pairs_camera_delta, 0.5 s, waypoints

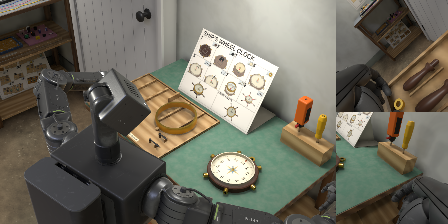R 506 285 1498, -44 59 68, 34 -59 73, 46, tips 12 0 105, 13 79 106, 5 37 62, -8 34 55, -18 33 50. L -314 -33 2015, 0 78 62, 66 47 -59, 15, tips 14 -21 91, 14 -59 92, 5 -37 62, -9 -34 56, -18 -33 50. Base. Camera 2054, -1 -78 -63

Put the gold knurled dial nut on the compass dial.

R: position x=+0 y=+0 z=+0 grip=-1 thumb thumb_x=+1 thumb_y=+0 thumb_z=+0 index index_x=+0 index_y=+0 index_z=+0 middle middle_x=+0 middle_y=+0 middle_z=+0 ring ring_x=+0 ring_y=+0 ring_z=+0 little little_x=+0 little_y=+0 little_z=+0 | L: position x=-4 y=+13 z=+14 rotation rx=+0.1 ry=+0.0 rz=+0.0 thumb thumb_x=+0 thumb_y=+0 thumb_z=+0 index index_x=-1 index_y=-1 index_z=+0 middle middle_x=-1 middle_y=+0 middle_z=+0 ring ring_x=+0 ring_y=+0 ring_z=-1 little little_x=+0 little_y=+0 little_z=+0
